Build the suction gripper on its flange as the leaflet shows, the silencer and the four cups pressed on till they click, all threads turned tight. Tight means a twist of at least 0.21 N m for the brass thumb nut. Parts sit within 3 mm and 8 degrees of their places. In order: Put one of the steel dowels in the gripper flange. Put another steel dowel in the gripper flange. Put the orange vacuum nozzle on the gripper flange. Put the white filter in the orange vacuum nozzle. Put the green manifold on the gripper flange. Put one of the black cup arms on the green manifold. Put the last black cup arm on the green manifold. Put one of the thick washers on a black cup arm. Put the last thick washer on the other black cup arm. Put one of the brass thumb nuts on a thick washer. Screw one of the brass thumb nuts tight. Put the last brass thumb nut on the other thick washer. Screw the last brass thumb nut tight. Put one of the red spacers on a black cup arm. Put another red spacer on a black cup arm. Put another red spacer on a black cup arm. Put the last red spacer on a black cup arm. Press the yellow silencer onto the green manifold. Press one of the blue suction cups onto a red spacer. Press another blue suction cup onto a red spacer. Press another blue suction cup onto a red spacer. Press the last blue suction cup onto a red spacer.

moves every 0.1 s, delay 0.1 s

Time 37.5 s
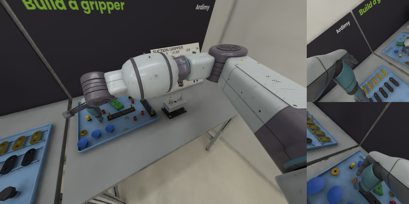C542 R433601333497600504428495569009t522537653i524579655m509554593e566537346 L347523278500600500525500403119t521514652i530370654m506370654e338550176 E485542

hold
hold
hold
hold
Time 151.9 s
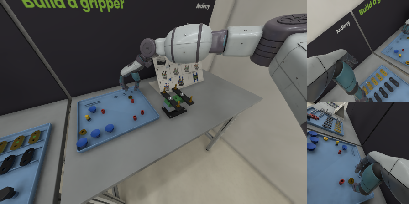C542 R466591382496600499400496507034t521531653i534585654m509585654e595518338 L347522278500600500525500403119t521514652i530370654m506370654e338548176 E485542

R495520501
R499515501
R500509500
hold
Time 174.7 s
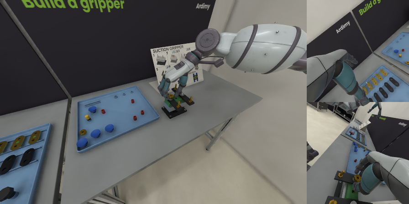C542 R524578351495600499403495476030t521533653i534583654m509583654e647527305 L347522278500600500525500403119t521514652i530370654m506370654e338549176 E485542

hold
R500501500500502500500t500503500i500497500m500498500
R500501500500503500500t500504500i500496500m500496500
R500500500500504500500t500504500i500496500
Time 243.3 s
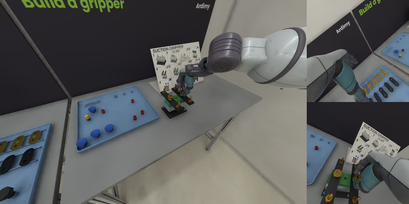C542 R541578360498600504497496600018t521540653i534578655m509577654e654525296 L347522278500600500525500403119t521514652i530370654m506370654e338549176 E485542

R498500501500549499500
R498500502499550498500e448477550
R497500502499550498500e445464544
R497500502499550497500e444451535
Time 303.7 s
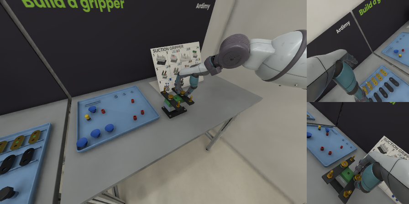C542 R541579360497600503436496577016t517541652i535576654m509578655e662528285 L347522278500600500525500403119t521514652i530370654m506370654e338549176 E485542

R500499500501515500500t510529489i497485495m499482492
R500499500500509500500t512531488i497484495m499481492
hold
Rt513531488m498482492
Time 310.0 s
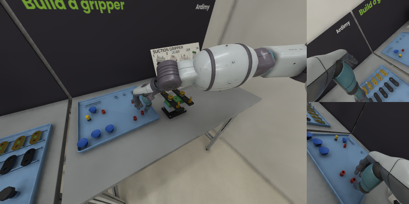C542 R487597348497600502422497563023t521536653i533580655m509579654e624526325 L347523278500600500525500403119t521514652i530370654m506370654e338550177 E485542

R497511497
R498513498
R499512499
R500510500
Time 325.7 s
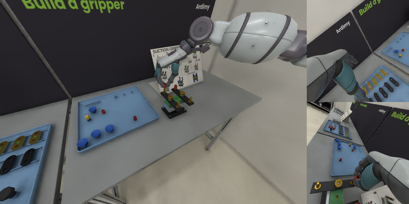C542 R517570365497600495400497506007t521544653i534572655m509571654e640524311 L347523278500600500525500403119t521514652i530370654m506370654e338550177 E485542

R500507500
R500506500m500498500
hold
R500501500
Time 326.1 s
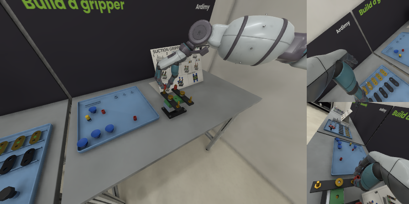C542 R517573365497600495400497507008t521543653i534572654m509571655e641525311 L347523278500600500525500403119t521514652i530370654m506370654e338550177 E485542

hold
hold
R500505500
R500510500e500501500
R500512500
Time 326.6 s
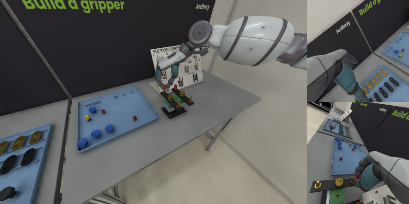C542 R517574366497600495400497507008t521543653i534572654m509571655e641526311 L347523278500600500525500403119t521514652i530370654m506370654e338550177 E485542

R500510500
R500509500
R500506500
hold
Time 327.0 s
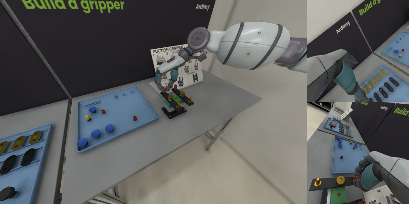C542 R517578366497600495400497507008t521543653i534572654m509571655e641527311 L347523278500600500525500403119t521514652i530370654m506370654e338550177 E485542

R500501500
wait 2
Rt501503499i499498499m500499499
Rt501500500i500499500m500499500
Rt500499500i500501500m500501500
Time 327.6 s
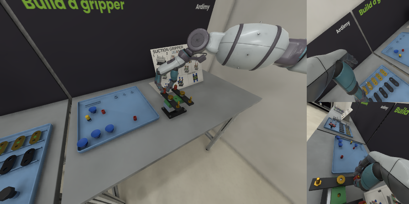C542 R517579366497600495400497507009t521543653i534572654m509571655e641527311 L347523278500600500525500403119t521514652i530370654m506370654e338550177 E485542

hold
Rt500499500i500501500m500502500
Rt500499500i500501500m500502500
Rt500495500i500505500m500506500
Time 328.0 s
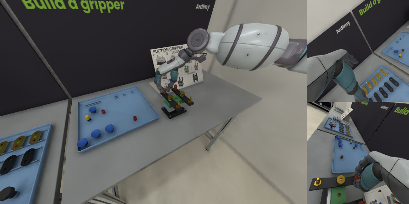C542 R517579366497600495400497507012t521541653i534574655m509572655e641527311 L347523278500600500525500403119t521514652i530370654m506370654e338550177 E485542

Ri500506500m500507500
Rt500497500i500504500m500505500
hold
hold
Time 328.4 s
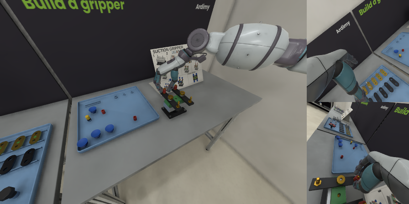C542 R517579366497600495400497507022t521537653i534579655m509579655e641527311 L347523278500600500525500403119t521514652i530370654m506370654e338550177 E485542

hold
R500493500t500499500i499501500m500501499
R500485500
R499479500m500501500e497490501
R498478499
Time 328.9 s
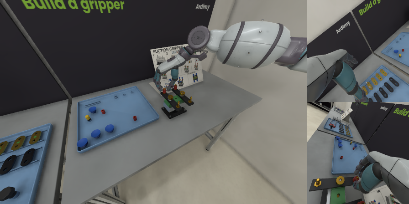C542 R517575365497600495400497507023t521536653i533580655m509580654e640525311 L347523278500600500525500403119t521514652i530370654m506370654e338550177 E485542

R493484495
R487493491
R478502486
R472509481501500500500e491496508
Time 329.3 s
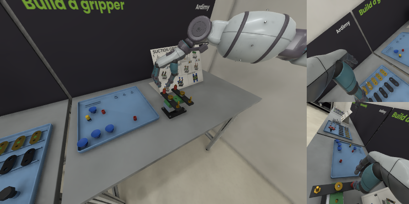C542 R513569363497600495400497507023t521536653i533580655m509580655e638523313 L347523278500600500525500403119t521514652i530370654m506370654e338550177 E485542

R467516477e487496511
R464520474502500501500e484499513
R463524474e484501514
R464525474502500501500e481498515
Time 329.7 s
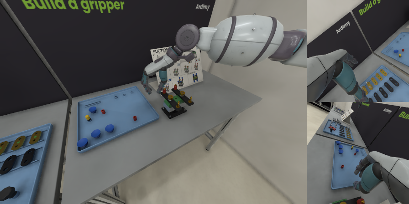C542 R499577353497600497400497507023t521536653i533580655m509580655e632522319 L347523278500600500525500403119t521514652i530370654m506370654e338550177 E485542

R466525476
R469525478
R474524481501500501500
R479522484
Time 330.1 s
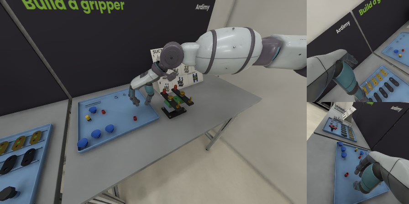C542 R484588343497600499400497507023t521536653i533580655m509580655e622523326 L347523278500600500525500403119t521514652i530370654m506370654e338550177 E485542

R484519489501500501500e486503509
R489517493e490503507
R494513496e496503503
R498510498
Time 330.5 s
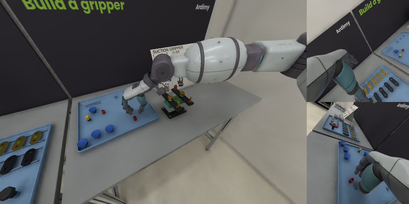C542 R478596339497600500400497507023t521536653i533580655m509580655e618525329 L347524279500600500525500403119t521514652i530370654m506370654e338551177 E485542

R500506499
hold
hold
hold
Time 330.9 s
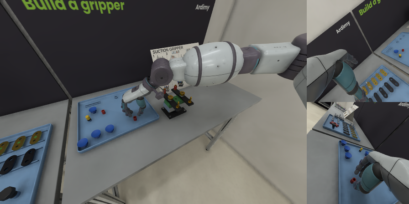C542 R478598338496600500400496507023t521536653i533580655m509580655e618525329 L347523278500600500525500403119t521514652i530370654m506370654e338551177 E485542

hold
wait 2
R501506499
R501512498
R500514498
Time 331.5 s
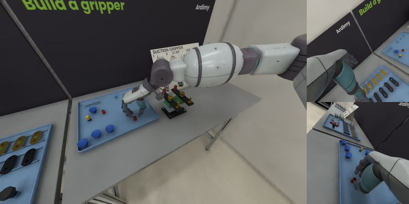C542 R478600338496600500400496507023t521536653i533580655m509580655e618526329 L347523278500600500525500403119t521514652i530370654m506370654e338551177 E485542

R500512499
R500509500
R500506500
R500504500
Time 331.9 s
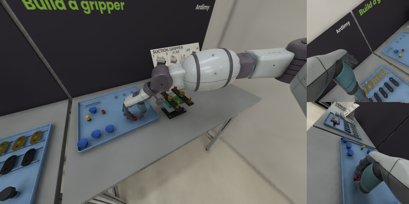C542 R478604338496600500400496507023t521536653i533580655m509580655e617529329 L347523278500600500525500403119t521514652i530370654m506370654e338551177 E485542

hold
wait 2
Rt500503500i500497500m500496500
Rt500505500i500495500m500494500
hold
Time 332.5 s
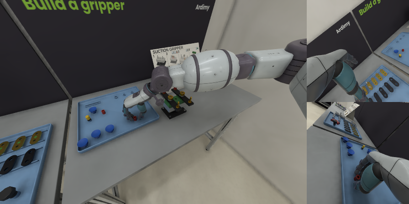C542 R478605338496600500400496507021t521537653i533579655m509578655e617529329 L347523278500600500525500403119t521514652i530370654m506370654e338551177 E485542

Rt500504500i500495500m500494500
Rt500504500i500495500m500494500
Rt500504500i500495500m500494500
Rt500501500i500499500m500499499
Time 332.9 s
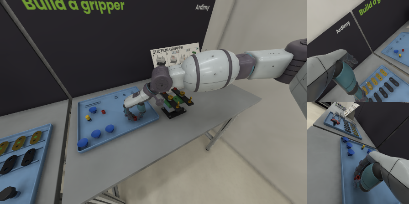C542 R478605338496600500400496507011t521542653i533573655m509572655e617529329 L347523278500600500525500403119t521514652i530370654m506370654e338551177 E485542

R500500500t501504498i500499499m500498498
Rt501508497i500497498m499497497
Rt501510497i499496498m499495498
R500496500
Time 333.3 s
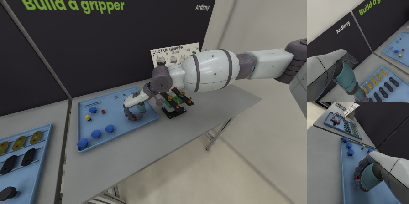C542 R478605338496600500400496507008t522543653i534573654m509570654e617529329 L347523278500600500525500403119t521514652i530370654m506370654e338551177 E485542

R501489500m500497499e502492498 Le500499500
R507481501t501506499m500498500e508489495
R516475502e517489488
R526473503500501500500
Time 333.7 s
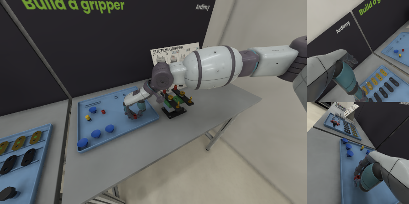C542 R480599338496600500400496507008t521544653i533573654m509570654e621525327 L347523278500600500525500403119t521514652i530370654m506370654e338550177 E485542

R535471504t500505498m500499499
R541473504500501500500t500506498m500498499
R544474506500502499500t501507498i499495499e535497470
R545476506t501508498m500497499e536498468
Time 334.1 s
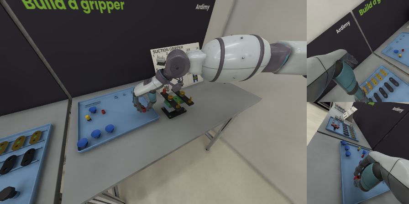C542 R495587340496600501400496508008t521543653i533573654m509570654e636524315 L347523278500600500525500403119t521514652i530370654m506370654e338551177 E485542

R545476505499502499500e534501467
R545477506e532503467
R545477506500501499500t501507498e529502467
R546478506500502499500
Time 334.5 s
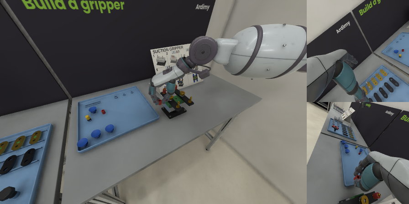C542 R515576342496600501401496511008t521544653i533573655m509570655e650525300 L347523278500600500525500403119t521514652i530370654m506370654e338551177 E485542

R546478506
R544481506499501499500
R541484506499501499500
R536488506499502499500
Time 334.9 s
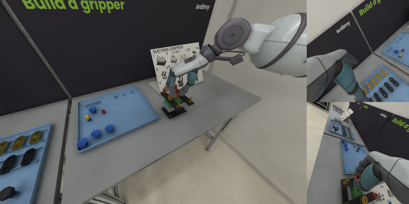C542 R534567345496600501401496513008t521544653i533573655m509570654e660528287 L347523278500600500525500403119t521514652i530370654m506370654e338550177 E485542

R532493505
R525500503500501499500
R517508502
R509512501
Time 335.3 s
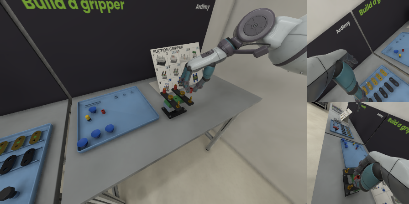C542 R547566346496600501401496515008t521544653i533573655m509570654e664531280 L347523278500600500525500403119t521514652i530370654m506370654e338550177 E485542

R504511501
R501508501
hold
hold
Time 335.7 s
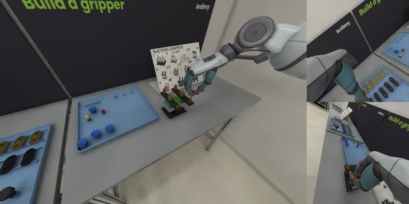C542 R548570347497600501401497515008t521544653i533573655m509570654e665532279 L347523278500600500525500403119t521514652i530370654m506370654e338550177 E485542

hold
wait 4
R499502500
R499505501500500501500
R500506501
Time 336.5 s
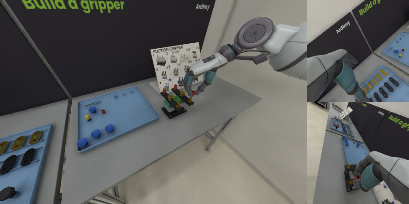C542 R548570347497600501401497515008t521544653i533573655m509570654e665532279 L347523278500600500525500403119t521514652i530370654m506370654e338550177 E485542

R501506500
R500505500
R500504500
R500503500
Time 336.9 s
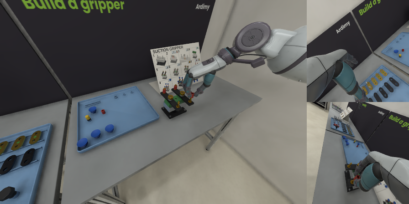C542 R548572347496600501401496515008t521544653i533573655m509570654e665533279 L347523278500600500525500403119t521514652i530370654m506370654e338550177 E485542

R500501500i499494498m500498499
hold
hold
R500505500
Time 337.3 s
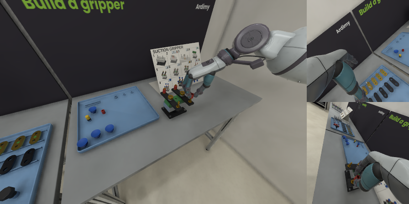C542 R548573347496600501401496515007t521544653i534573655m509570654e665533279 L347523278500600500525500403119t521514652i530370654m506370654e338550177 E485542

R500510500e499499499
R500512500e500499499
R500510500e500500499
R500509500
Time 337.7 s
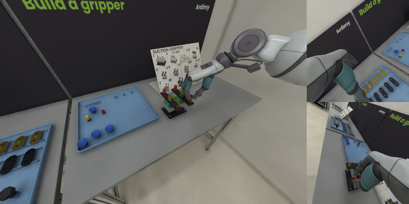C542 R548577347496600500401496515008t521544653i534573655m509570654e665533278 L347523278500600500525500403119t521514652i530370654m506370654e338551177 E485542

R500506500
R500504500
hold
hold
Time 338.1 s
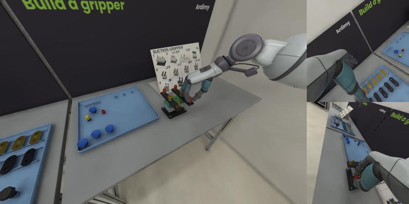C542 R548579347496600501401496515007t521543653i534572655m509570654e665534278 L347523278500600500525500403119t521514652i530370654m506370654e338550177 E485542

hold
Rt501504499i499497499m500499499
Rt500501500i500499500m500499500
Rt500499500i500501500m500501500
Ri500501500m500501500
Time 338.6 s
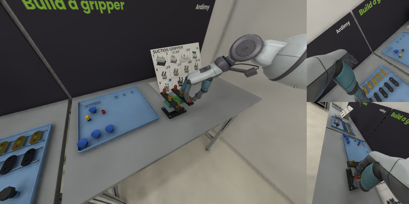C542 R548579347496600501401496515009t521543653i534573655m509570654e665534278 L347523278500600500525500403119t521514652i530370654m506370654e338550177 E485542

Rt500499500i500501500m500502500
Rt500499500i500501500m500502500
Rt500495500i500505500m500506500
Ri500506500m500507500
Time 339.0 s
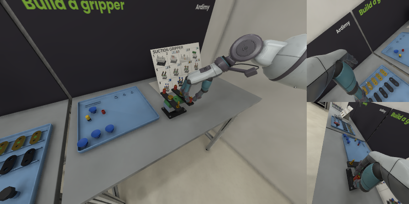C542 R548579347496600501401496515012t521541653i534575655m509572654e665534278 L347523278500600500525500403119t521514652i530370654m506370654e338550177 E485542

Ri500504500
Rt501499500i500501500
hold
hold
R500491500t500499500i500501500m500501500
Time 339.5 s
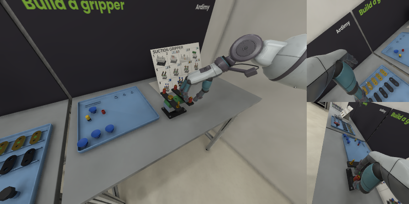C542 R548579347496600501401496515022t521537653i534579655m509579654e665534278 L347523278500600500525500403119t521514652i530370654m506370654e338550177 E485542

R500483500
R499477500
R496476500499501500500
R487480501499504500500
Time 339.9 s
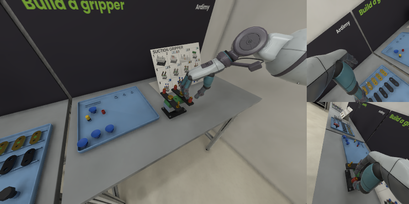C542 R548572347496600501401496515023t521536653i534580655m509580654e665532279 L347523278500600500525500403119t521514652i530370654m506370654e338550177 E485542

R475487501500507500500
R463494501500509500500e487487522
R454500501500511500500e481483529
R449505501500513500500
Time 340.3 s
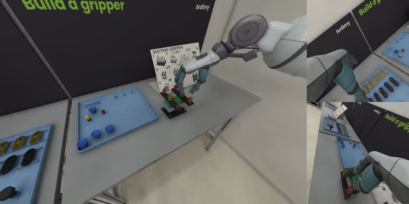C542 R535567347496600500404496526023t521536653i534580655m509580654e659527289 L347523278499600500525500403119t521514652i530370654m506370654e338550177 E485542

R447509500501514500500
R446511500501513501500
R447511500501513501500e466484538
R447511500501514501500e460482539
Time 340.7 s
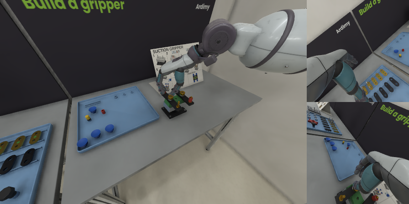C542 R513571348497600501411497545023t521536653i534580655m509580654e646520305 L347523278499600500525500403119t521514652i530370654m506370654e338550177 E485542

R447512500501514501500e456484539
R447513501501513501500e451487539
R447512501501513500500e447490539
R447512501501514500500e443490537
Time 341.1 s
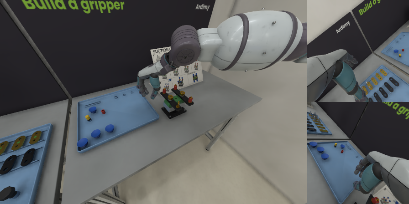C542 R491576348497600502421497562023t521536653i534580655m509580654e625514322 L347523278499600500525500403119t521514652i530370654m506370654e338550177 E485542

R447512501501514501500e439493534
R447512500501514501500e436495531
R447512501500514500500e434497528
R447513501500513500500e434499524
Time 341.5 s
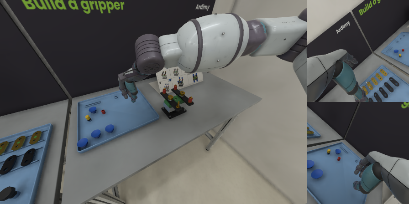C542 R468581348498600502436497577023t521536653i534580655m509580654e598511336 L347523278499600500525500403119t521514652i530370654m506370654e338550177 E485542

R447513501501513500500e432498519
R449514500501513500500e433501515
R453516500501512500500e437505511
R460516501501510500500e446506507
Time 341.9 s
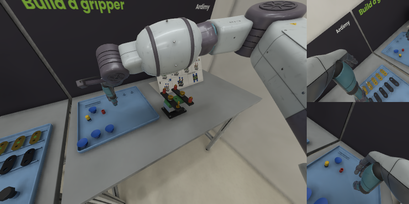C542 R446586349499600502452498588023t521536653i534580655m509580654e570511342 L347523278499600500525500403119t521514652i530370654m506370654e338550177 E485542

R468518501501509500500
R477519501501506500500
R484518501501504501500
R492515500
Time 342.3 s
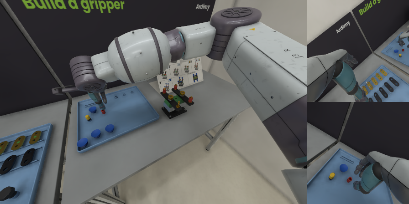C542 R433593349499600503462497593023t521536653i534580655m509580654e555516344 L347523278500600500525500403119t521514652i530370654m506370654e338550177 E485542

R498510500
R500505500500500500500
R500502500
hold
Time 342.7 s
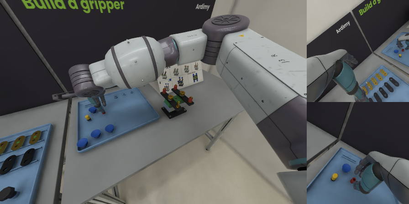C542 R432597349499600503463497593023t521536653i534580655m509580654e554518344 L347523278500600500525500403119t521514652i530370654m506370654e338550177 E485542

hold
hold
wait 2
R499506499e497501500
R497511499e494502500
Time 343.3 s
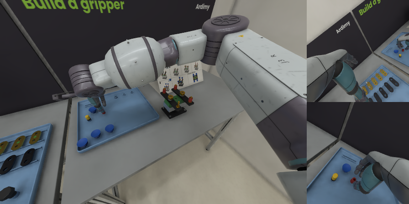C542 R432598349499600503463497593023t521536653i534580655m509580654e553518344 L347523278500600500525500403119t521514652i530370654m506370654e338550177 E485542

R498514499
R500512500
R500509500
R500506500
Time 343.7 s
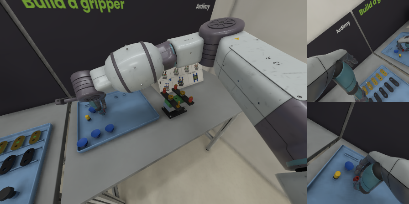C542 R431603349499600503463497593023t521536653i534580655m509580654e552520344 L347522278500600500525500403119t521514652i530370654m506370654e338550177 E485542

R500504500
hold
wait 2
Rt500503500i500496500m500497500
Rt500504500i500494500m500495500
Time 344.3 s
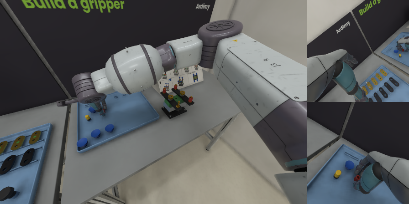C542 R431604349499600503463497593023t521536653i534580655m509580654e552521344 L347522278500600500525500403119t521514652i530370654m506370654e338550177 E485542

Rt500504500
Rt500504500i500494500m500495500
Rt500503500i500494500m500495500
Rt500503500i500494500m500495500
